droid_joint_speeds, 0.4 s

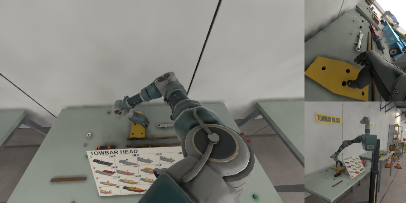R joints 67 40 -106 79 -100 94 4, 438 -274 47, -1 0 -100, -76 -65 1, 66, tips 15 6 124, 21 87 125, 4 88 125, -12 88 122, -28 90 109. Torso joints 885. Base. Head -45 50. Camera 108 -59 752, 45 -45 -77, -71 -70 0

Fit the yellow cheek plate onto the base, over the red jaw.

[-0.09, -0.07, 0.04, -0.27, 0.08, -0.09, -0.22, 0.31, 0.000, 0.000, 0.000, 0.000, 0.000, 0.000, 0.000, 0.000, 0.000, 0.000, 0.000, 0.000, 0.000, 0.000, 0.000, 0.000, 0.000, 0.000, 0.000, 0.00, 0.00]
